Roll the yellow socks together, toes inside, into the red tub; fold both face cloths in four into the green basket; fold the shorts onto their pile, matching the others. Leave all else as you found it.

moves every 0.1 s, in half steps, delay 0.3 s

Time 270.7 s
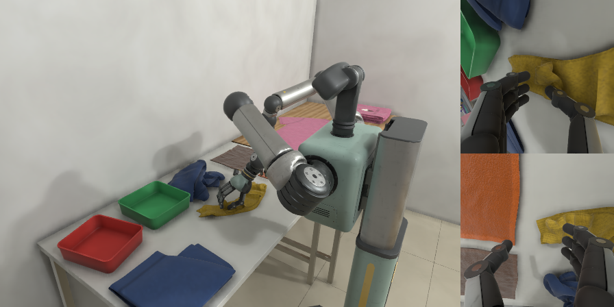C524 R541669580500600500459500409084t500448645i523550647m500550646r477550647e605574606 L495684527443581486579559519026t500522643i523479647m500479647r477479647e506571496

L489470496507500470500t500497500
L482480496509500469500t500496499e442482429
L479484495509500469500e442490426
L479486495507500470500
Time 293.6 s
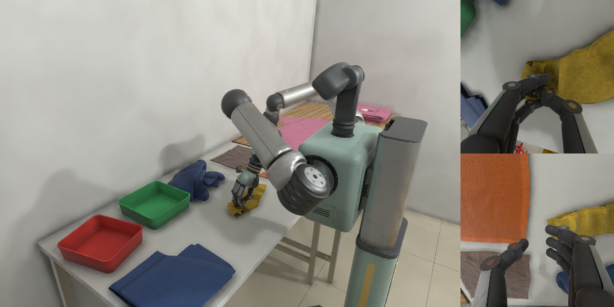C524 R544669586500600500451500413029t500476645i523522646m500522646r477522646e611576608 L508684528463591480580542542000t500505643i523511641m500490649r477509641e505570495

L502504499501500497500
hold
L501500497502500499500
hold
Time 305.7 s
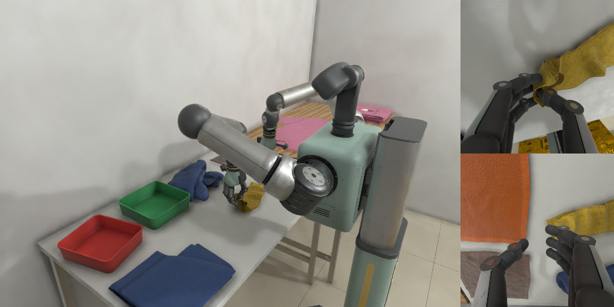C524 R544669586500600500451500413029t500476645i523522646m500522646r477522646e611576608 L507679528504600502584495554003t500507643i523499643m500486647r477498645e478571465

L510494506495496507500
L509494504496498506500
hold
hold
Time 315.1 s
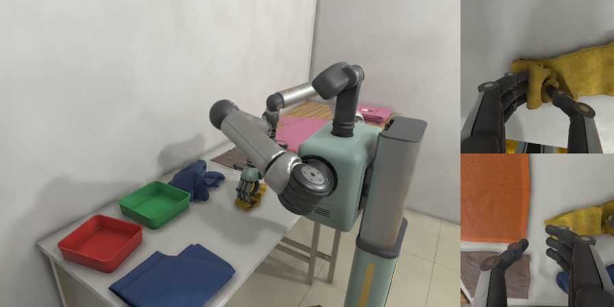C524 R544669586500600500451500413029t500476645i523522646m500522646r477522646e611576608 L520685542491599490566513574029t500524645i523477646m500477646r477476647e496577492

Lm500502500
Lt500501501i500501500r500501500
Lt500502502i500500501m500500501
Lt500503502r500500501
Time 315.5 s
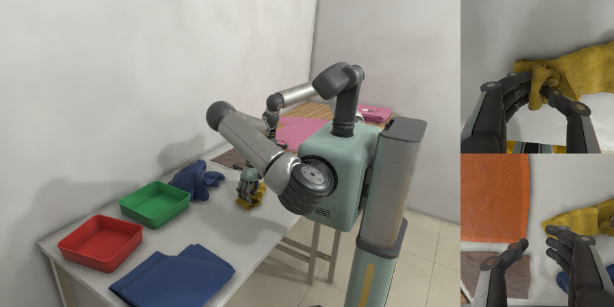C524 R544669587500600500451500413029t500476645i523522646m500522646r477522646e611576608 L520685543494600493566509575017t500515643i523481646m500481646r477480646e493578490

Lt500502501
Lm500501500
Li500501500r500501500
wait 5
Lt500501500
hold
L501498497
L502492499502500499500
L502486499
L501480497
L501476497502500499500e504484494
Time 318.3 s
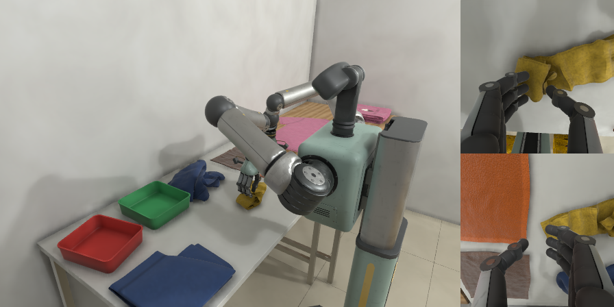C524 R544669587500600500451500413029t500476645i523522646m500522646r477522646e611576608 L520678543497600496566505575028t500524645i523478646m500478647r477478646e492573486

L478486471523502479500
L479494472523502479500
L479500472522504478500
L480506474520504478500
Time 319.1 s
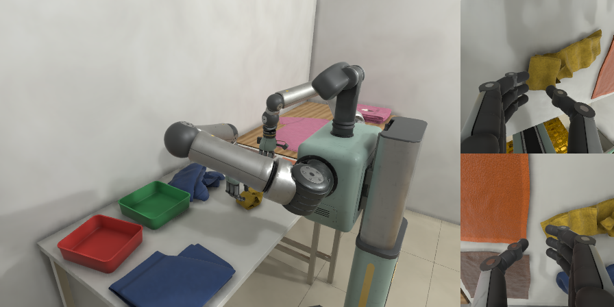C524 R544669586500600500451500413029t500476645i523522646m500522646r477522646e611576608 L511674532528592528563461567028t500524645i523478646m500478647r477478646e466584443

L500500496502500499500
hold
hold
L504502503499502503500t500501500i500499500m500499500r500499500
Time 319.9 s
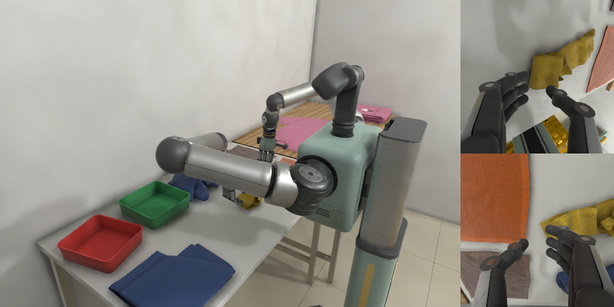C524 R544669586500600500451500413029t500476645i523522646m500522646r477522646e611576608 L509675531532589532563454563029t500524645i523478646m500478647r477478647e465587440

L514524511489510510500
L513526509493508508500e514496549
L511528508
L509524504499502503500
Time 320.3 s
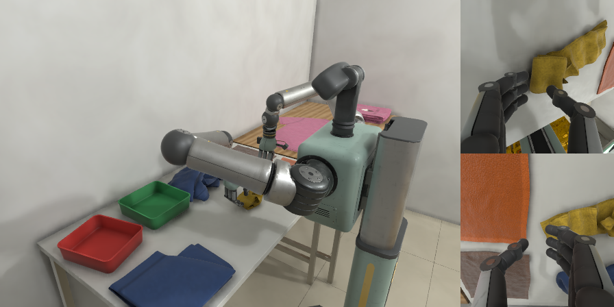C524 R544669586500600500451500413029t500476645i523522646m500522646r477522646e611576608 L511679532529593525570462561030t500525645i523477646m500477647r477477647e466586448

L505520502
L502510499
hold
hold
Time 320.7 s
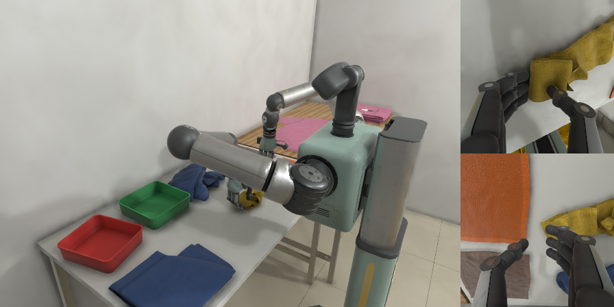C524 R544669586500600500451500413029t500476645i523522646m500522646r477522646e611576608 L514686535526595520574468559030t500525645i523477646m500477647r477477647e469587457

hold
Lt500499500i500501500m500502500r500502500
L501500497t500496500i500505500m500505500r500505500
hold
Lt500496500i500505500m500505500r500505500
Lt500496500i500505500m500505500r500505500
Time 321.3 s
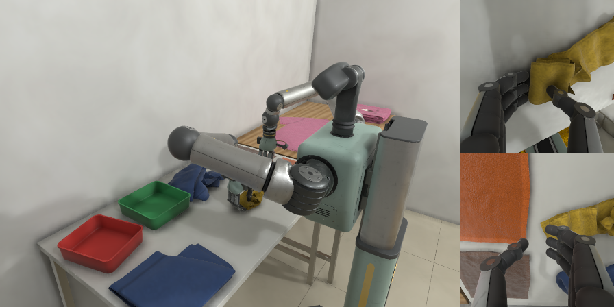C524 R544669586500600500451500413029t500476645i523522646m500522646r477522646e611576608 L514687535526595520574468559029t500525645i523478646m500478647r477478647e468587457

Lt500496500i500505500m500505500r500505500
Lt500496500i500505500m500505500r500505500
Lt500496500i500505500m500505500r500505500
Lt500495500i500505500m500505500r500505500
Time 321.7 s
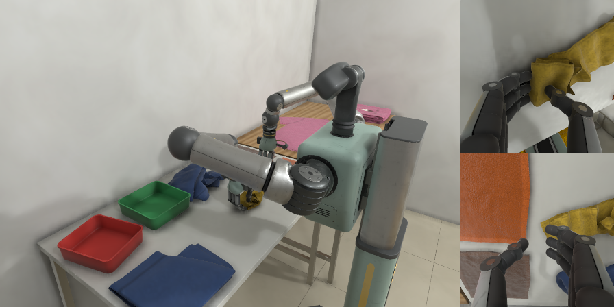C524 R544669586500600500451500413029t500476645i523522646m500522646r477522646e611576608 L514687535526595520574468559021t500521645i523483646m500483647r477483647e468587457

Lt500495500
Lt500495500
Lt500494500
Lt500495498i500502499m500503499r500502499
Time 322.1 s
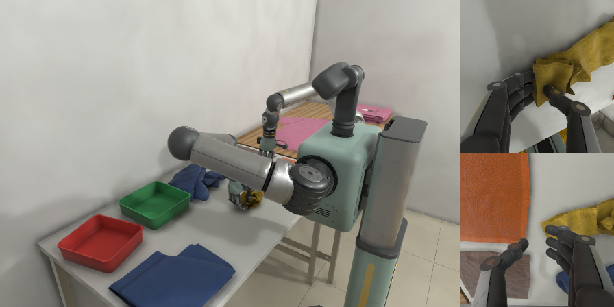C524 R544669586500600500451500413029t500476645i523522646m500522646r477522646e611576608 L514687535526595520574468559013t500518645i523488647m500488647r477488647e468587457

Lt500487494i500507497m500508497r500507497
Lt500481491i500511496m500512495r500511496
L502502499t500484493i500508497m500511496r500509497
Lt500487494m500510496r500505498
L502502499t500489495i500503499m500509497r500503499
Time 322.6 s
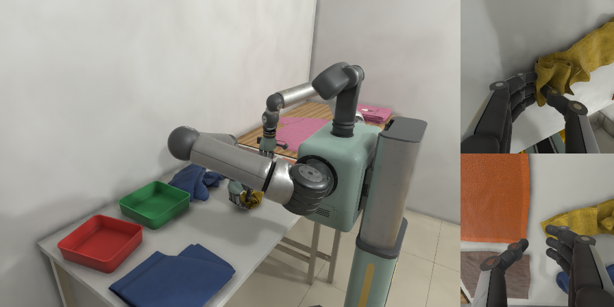C524 R544669586500600500451500413029t500476645i523522646m500522646r477522646e611576608 L514687535526595520574468559006t500513644i523493645m500490647r477493646e468587457

L501504497t500490496i500502499r500502499
Lt500491496m500508497
L502502499t500492497i500501500r500502500
L504504498t500493497r500502499
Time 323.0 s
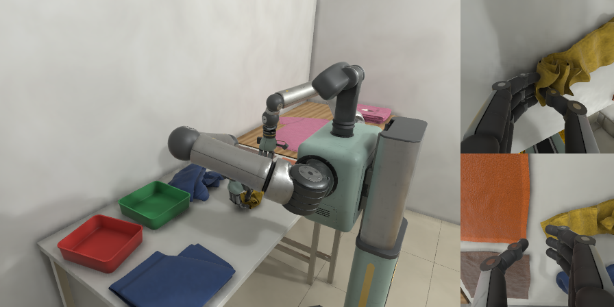C524 R544669586500600500451500413029t500476645i523522646m500522646r477522646e611576608 L514687535526595520574468559005t500512644i523495645m500489647r477496645e468587457

hold
Lm500507497r500502499
Lt500494498r500501500
Lm500507498
hold
L501502497t500492497m500508497r500503499
L495500489t500484493i500506497m500512495r500507497
L488498477500498500500t500478488i500510495m500516493r500511495
L480496465t500478488
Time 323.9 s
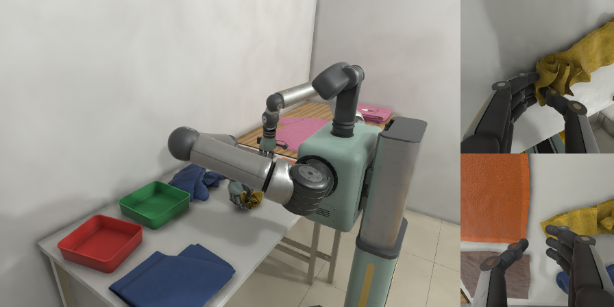C524 R544669586500600500451500413029t500476645i523522646m500522646r477522646e611576608 L514688535526595520574467559006t500512644i523495645m500489647r477494646e468588457

L474494457500496500500
L473492455500496500500
L475488459498496501500i500507497m500517493
L485484474496494504500
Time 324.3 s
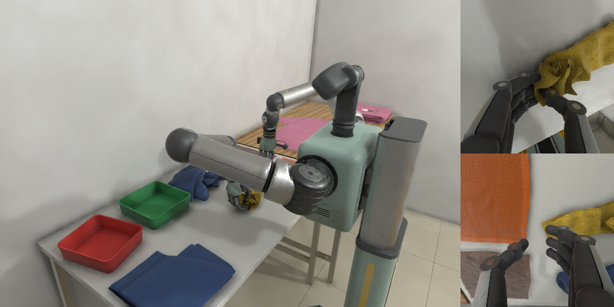C524 R544669587500600500451500413029t500476645i523522646m500522646r477522646e611576608 L511687530525595520573467560004t500511643i523497644m500489647r477498645e466587450

L494482488491492509500
L501478497490492512500
L504478503490492512500t500480489
L504480504490492512500
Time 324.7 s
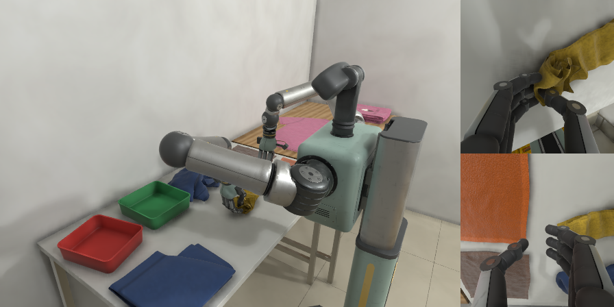C524 R544669586500600500451500413029t500476645i523522646m500522646r477522646e611576608 L506684523522596519571470564004t500510643i523498644m500489648r477498645e466584445

L506484504488490511500e522472543
L508486507488490511500e523474546
L510490511489490510500e524480548
L509492513489490510500
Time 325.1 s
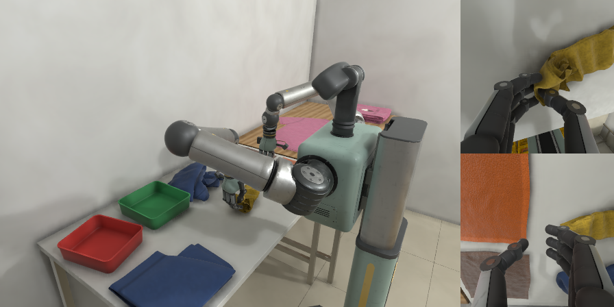C524 R544669586500600500451500413029t500476645i523522646m500522646r477522646e611576608 L507680523513598513569482570004t500509643i523499644m500488648r477498645e470578453

L509492513489490510500
L509492513488490508500
L510492511488490508500
L510492511491492509500i500507497
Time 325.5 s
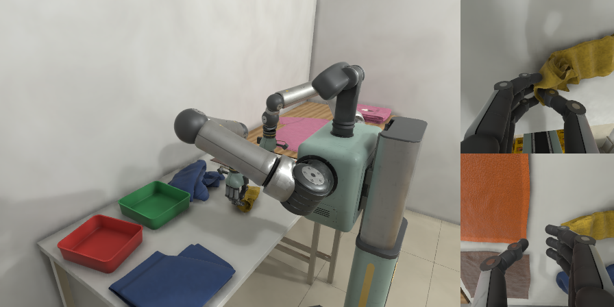C524 R544669587500600500451500413029t500476645i523522646m500522646r477522646e611576608 L508678526505600505564493576003t500509643i523499644m500488648r477498645e476574463

L509492509493492508500
L505494506494494505500
L504496504496496504500
Lr500508496
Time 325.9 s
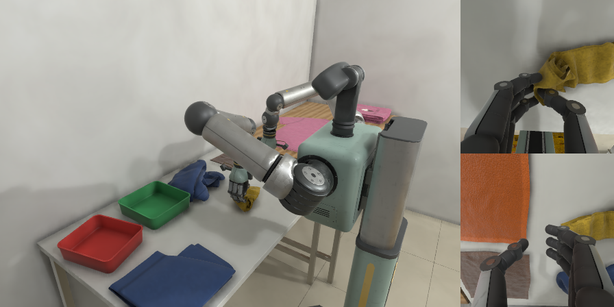C524 R544669587500600500451500413029t500476645i523522646m500522646r477522646e611576608 L510677529499600497559502580003t500509643i523499644m500488648r477498645e480572470

hold
hold
hold
Lt500480489
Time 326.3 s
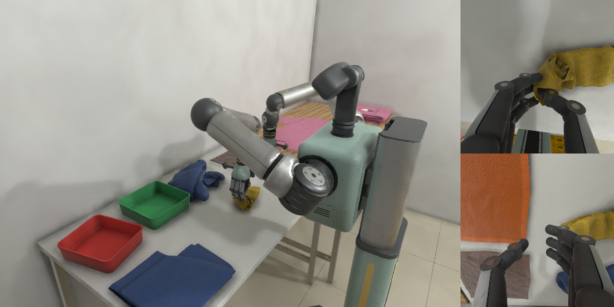C524 R544669587500600500451500413029t500476645i523522646m500522646r477522646e611576608 L511676530496600494556507582003t500509643i523499644m500488648r477499644e483571474

hold
hold
Lm500519492
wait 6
L503498501498496501500
L504498507496494502500
L506498512495494503500
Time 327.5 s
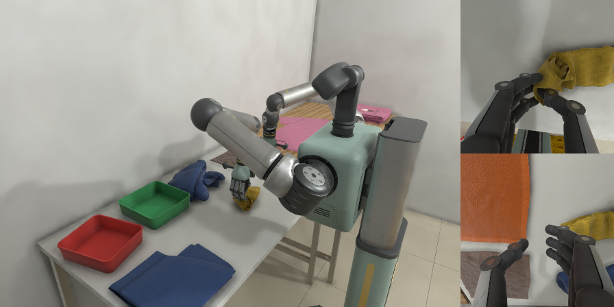C524 R544669587500600500451500413029t500476645i523522646m500522646r477522646e611576608 L511676530496600494556507582003t500509643i523499644m500488648r477499644e483572474

L507500514495492503500
L507500514494490505500
L505500515494490505500
L505502515495492503500e529500530
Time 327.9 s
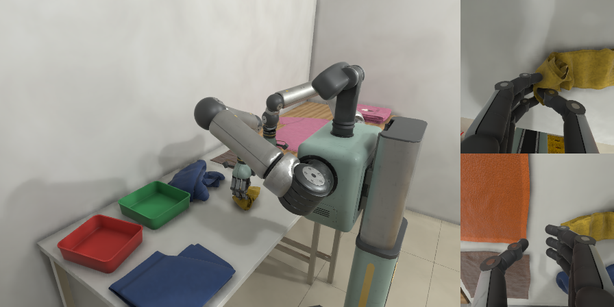C524 R544669587500600500451500413029t500476645i523522646m500522646r477522646e611576608 L512676532495599490553511584003t500508643i523499644m500488648r477499644e486572478

L506504517493492504500e534496532
L508506516494490505500e536500536
L509508518496490504500e535502534
L505512520495490503500
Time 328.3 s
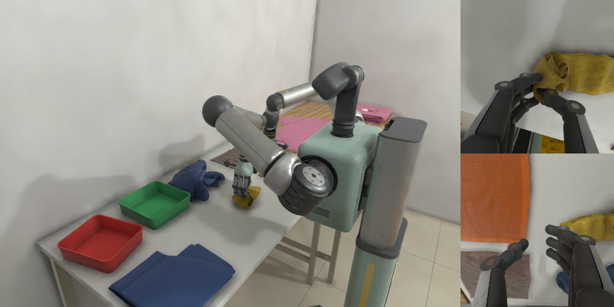C524 R544669587500600500451500413029t500476645i523522646m500522646r477522646e611576608 L513677536493599485546517587003t500508643i523499644m500488648r477499644e491572484

L505514520495490503500
L506516517495492503500
L507516514495492503500
L505514509496494502500
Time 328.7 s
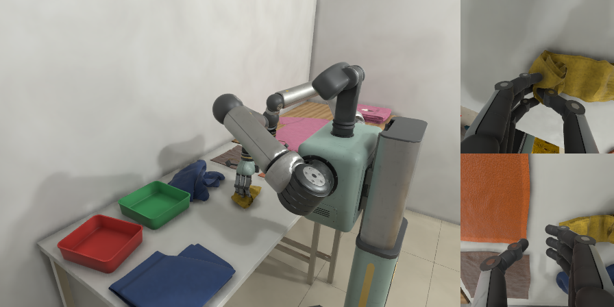C524 R544669586500600500451500413029t500476645i523522646m500522646r477522646e611576608 L514679541492598480539522589003t500508643i523499644m500487649r477500644e498572491

L504512504498496501500
hold
L501502497
hold
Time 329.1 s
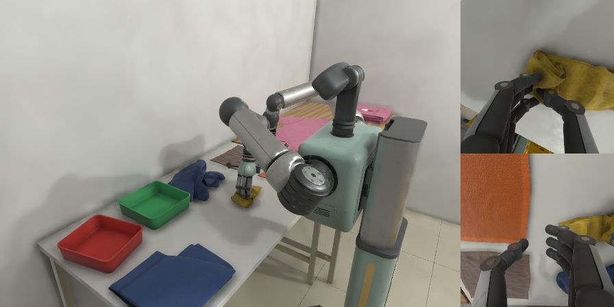C524 R544669587500600500451500413029t500476645i523522646m500522646r477522646e611576608 L515683544491597475534526590003t500508643i523499644m500487649r477500644e503577497

hold
L498502501
L496502504502502499500
L494502505
L494502505502502499500
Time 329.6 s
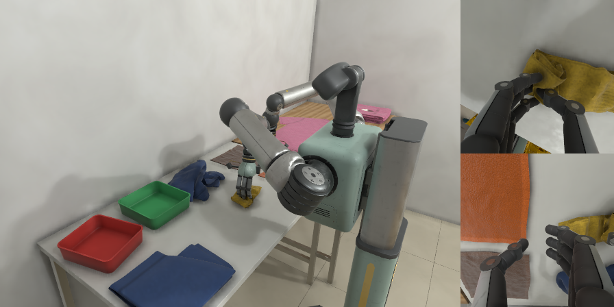C524 R544669586500600500451500413029t500476645i523522646m500522646r477522646e611576608 L515683544491597475534526590003t500508643i523499644m500487649r477500644e504577498

L496504504502504499500
L495502503
L496502502
hold
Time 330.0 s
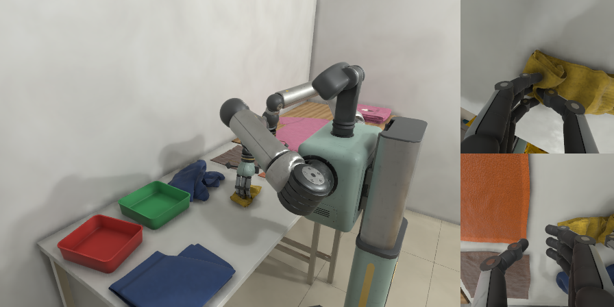C524 R544669586500600500451500413029t500476645i523522646m500522646r477522646e611576608 L514684546492597477536525590003t500508643i523499644m500487649r477500644e504578498

hold
L498500496
Lt500482490r500506497
L499500498504502500500t500490494i500500499m500512494r500499499
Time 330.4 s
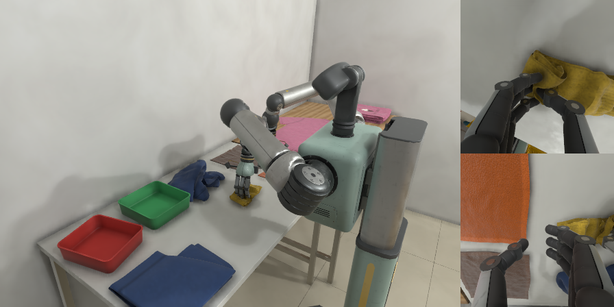C524 R544669586500600500451500413029t500476645i523522646m500522646r477522646e611576608 L514684547492597477536525590003t500508643i523499644m500487649r477500644e504578499

L502500499506502499500t500506500i500487502m500499497r500486502
L503500501505500497500t500517502i500480502m500490498r500484502
L504500503507500496500t500520503i500478502m500489499r500478503
L502500504510500497500t500520503i500482501m500488499r500480501
L503500501508502498500t500515502i500492501m500494500r500489501
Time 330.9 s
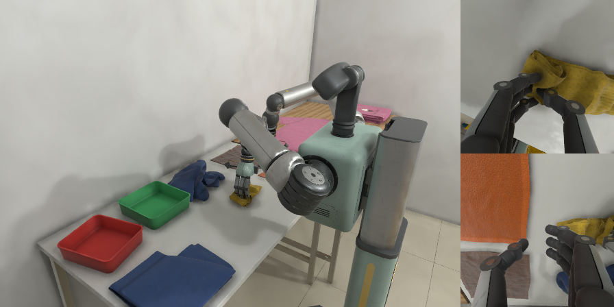C524 R544669586500600500451500413029t500476645i523522646m500522646r477522646e611576608 L514684547492598479537522590006t500509642i523493645m500486647r477494645e502578497

L503498501507502496500t500511501i500498500m500498500r500497500
L504498503509500495500i500501500m500501500
L504500503507500496500t500498500
L503500501507500496500t500489498i500504499m500503499r500503499
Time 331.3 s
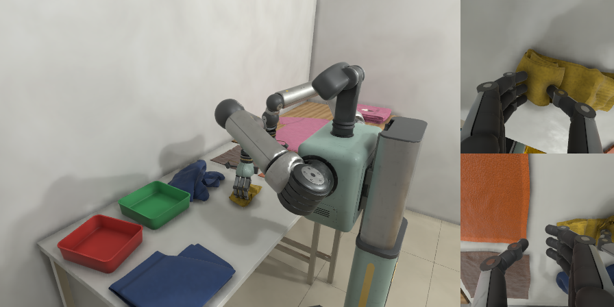C524 R544669586500600500451500413029t500476645i523522646m500522646r477522646e611576608 L514684548494599485539516591036t500528645i523474647m500475646r477474647e499578494

L503500501t500482495i500507498m500506498r500506498
L502498499504502498500t500481494i500508498m500508498r500508498
L502498499t500488497m500506499r500506499
Lt500497500i500503500m500503500r500503500
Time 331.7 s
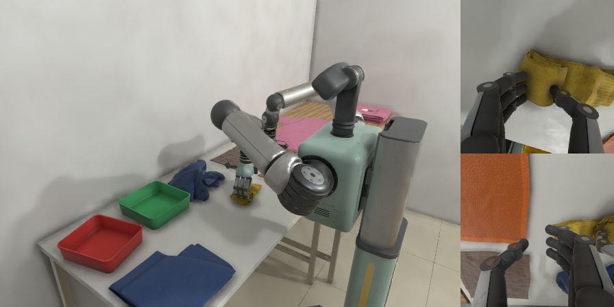C524 R544669587500600500451500413029t500476645i523522646m500522646r477522646e611576608 L515684549497600491539510592032t500526644i523476646m500476646r477476646e496578492

Lt500502502m500501501
Lt500504502i500500501r500500501
Lt500504502m500500501r500499501
hold
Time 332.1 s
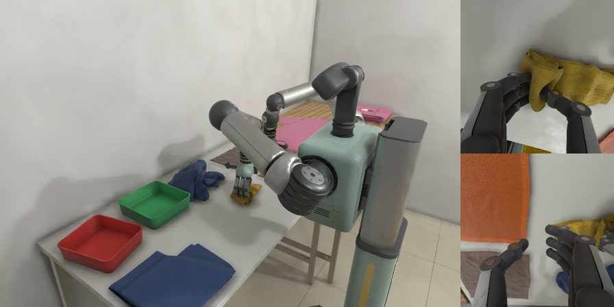C524 R544669586500600500451500413029t500476645i523522646m500522646r477522646e611576608 L515684550497600492540509591016t500514642i523482645m500481645r477482645e496578492

hold
Lt500502501i500499500
Lt500502501
L501494497t500502501
L501490497r500499500
L499484498
L499480498503500501500
L502478499503502501500
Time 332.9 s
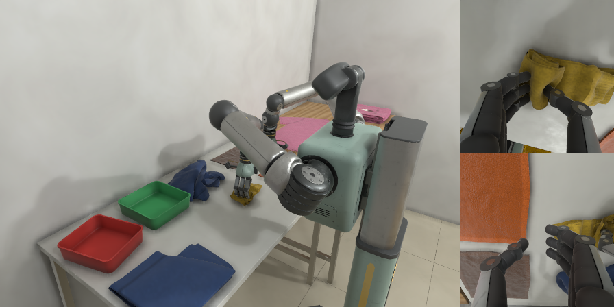C524 R544669587500600500451500413029t500476645i523522646m500522646r477522646e611576608 L515684550497600492540509591021t500519644i523481646m500481646r477481646e496577492

L504480498t500501500
L501480497m500499500
L501482497502500499500
L501486497t500503501i500498501m500498501r500498501
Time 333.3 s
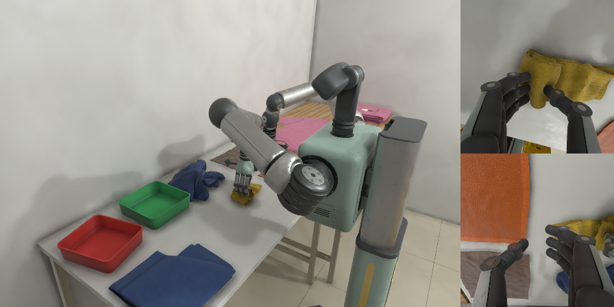C524 R544669586500600500451500413029t500476645i523522646m500522646r477522646e611576608 L515680550497600493540508591021t500520644i523481646m500481646r477480646e496575491

L501490497t500506500i500495500m500495500r500495500
hold
Lt500504500i500496500r500497500
hold
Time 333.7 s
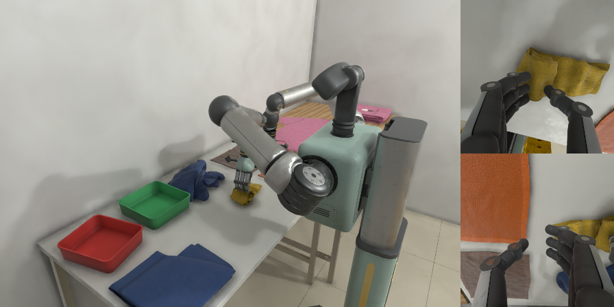C524 R544669587500600500451500413029t500476645i523522646m500522646r477522646e611576608 L515677550497600493541507591023t500521644i523481646m500480646r477480646e496573489

hold
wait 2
L495494489507504496500
L490490480514506493500
L484486472520508490500
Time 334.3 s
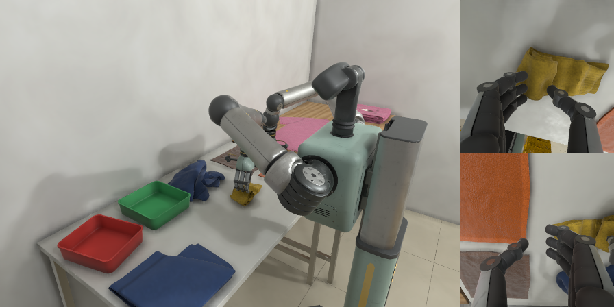C524 R544669587500600500451500413029t500476645i523522646m500522646r477522646e611576608 L515676550497600493541507591032t500526645i523476646m500476646r477476646e496573489

L483482466525508487500
L483484466529510486500
L484488468528510484500
L484496468526510485500
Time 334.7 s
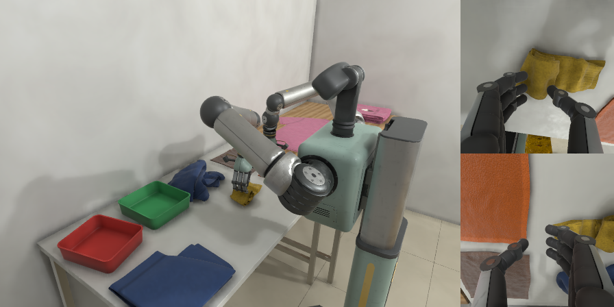C524 R544669586500600500451500413029t500476645i523522646m500522646r477522646e611576608 L513674546503600505545494589032t500526645i523476646m500476646r477476646e484572475

L482502469526510485500
L486504471523508484500e462532416
L487504475521508485500
L490504480517506489500
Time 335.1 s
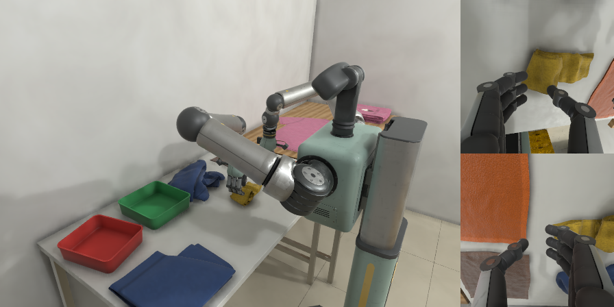C524 R544669586500600500451500413029t500476645i523522646m500522646r477522646e611576608 L509673540515596525549471582032t500526645i523476646m500476646r477476646e471577454

L493504486512504494500
L498500492
hold
hold
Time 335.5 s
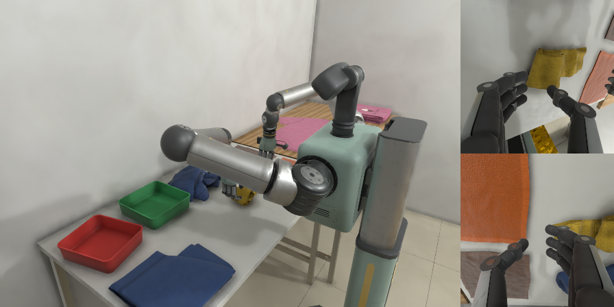C524 R544669586500600500451500413029t500476645i523522646m500522646r477522646e611576608 L506674536526589537550455574032t500526645i523476646m500476646r477476646e466583440

hold
L501502502498504501500t500502500i500498500m500498500r500498500
L503506505496508502500
L504510507496510504500
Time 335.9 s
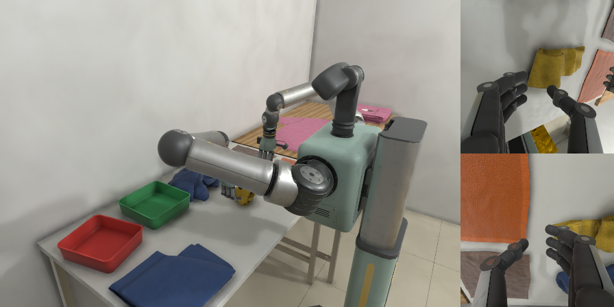C524 R544669586500600500451500413029t500476645i523522646m500522646r477522646e611576608 L506674535526588538550453573032t500526645i523476646m500476646r477476646e466583439

L503510510494512505500
L504510512494514505500
L504512512494514505500
L505512511494514505500
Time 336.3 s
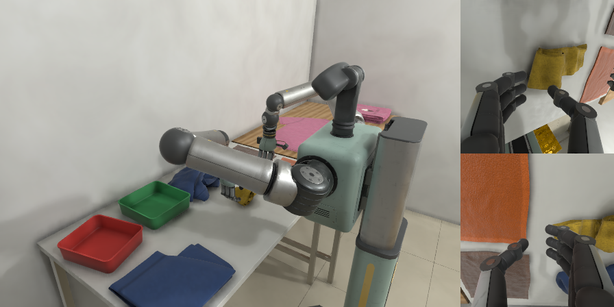C524 R544669586500600500451500413029t500476645i523522646m500522646r477522646e611576608 L507675536527590535554456572036t500527645i523474646m500474646r477474647e466583443

L504512512495514507500
L503514510495514507500
L505518509494514505500
L507524510496510504500
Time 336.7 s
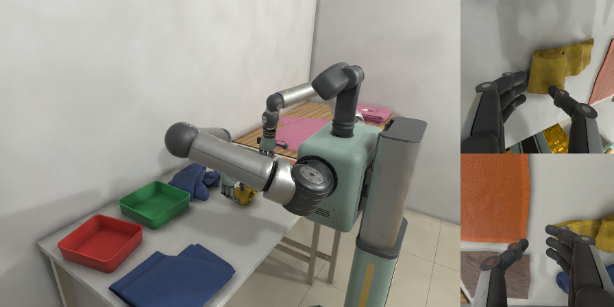C524 R544669586500600500451500413029t500476645i523522646m500522646r477522646e611576608 L507678539527592528563462567036t500527645i523474646m500474646r477474647e469582452

L508528507
L506524504500502500500
L504518503
hold
